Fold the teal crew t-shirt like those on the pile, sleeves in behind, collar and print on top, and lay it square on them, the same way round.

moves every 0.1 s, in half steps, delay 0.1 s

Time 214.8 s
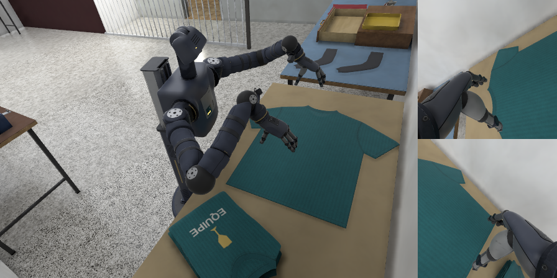C541 R539674435500600500595500467096t515488623i521606624m504606625r487607622l472604602e469654383 L596676536500600500405500532096t515512623i521394624m504394625r487393622l472396602e550669609

hold
B502500495
B507500481
R500500498 B514500463
L503502492 B520499448
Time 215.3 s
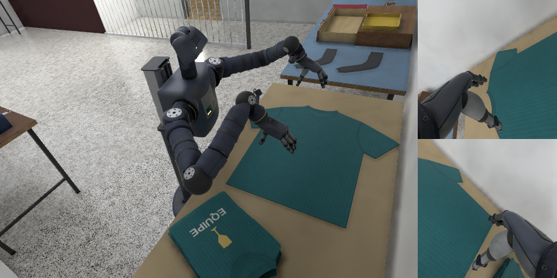C541 R537673431500600500593500464096t515488623i521606624m504606625r487607622l472604602e467654382 L598676530500600500407500536096t515512623i521394624m504394625r487393622l472396602e553669606

B523499439
R498502496 B524499436
B523499439
R498498502 B520499447
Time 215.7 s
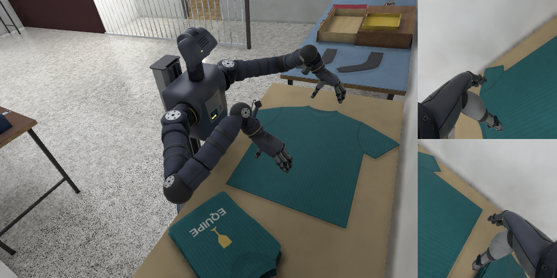C541 R529674411500600500585500448096t515488623i521606624m504606625r487607622l472604602e451655376 L607676497500600500414500552096t515512623i521394624m504394625r487393622l472396602e574669582

B515499462
B508500480
R500498504 L500498506
R499496508
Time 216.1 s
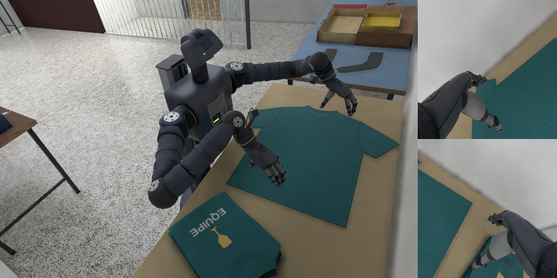C541 R523674401500600500580500440096t515488623i521606624m504606625r487607622l472604602e440655374 L609676479500600501420499560096t515512623i521394624m504394625r487393622l472396602e587669564

hold
hold
R502502496
L500500500
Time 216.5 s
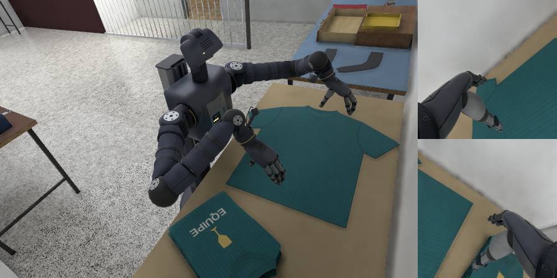C541 R523674402500600500580500440096t515488623i521606624m504606625r487607622l472604602e440654374 L609676480500600500420500560096t515512623i521394624m504394625r487393622l472396602e587669564

hold
hold
hold
Rt500501500i500499500m500499500r500499500 Lt500499500i500501500m500501500r500501500l500501500
R506502498t500509501i500491501m500491500r500491500l500493504 L506502500t500491501i500509501m500509500r500509500l500507504
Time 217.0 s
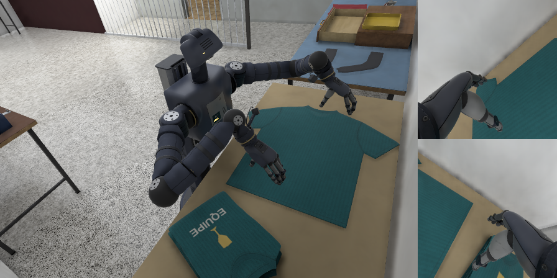C541 R523674402500600500580500440096t515488623i521606624m504606625r487607622l472604602e441654374 L609676481500600500420500560096t515512623i521394624m504394625r487393622l472396602e587669564

R514504497500498500500t500511501i500487501m500488500r500488500l500491505 L514504503500498500500t500489501i500513501m500512500r500512500l500508504
R527508494t500515501i500486501m500488500r500488500l501491504 L526508504t500485501i500514501m500512500r500512500
R537512489500496500500t500513500i500488500m500488500r500488500l501490504 L536512503500496500500t500487500i500512500m500512500r500512500l501507503
R547516486500494500500t500513500i500489500m500488500r500488500l500492503 L546516503500494500500t500488500i500510500m500512500r500512500l501508503
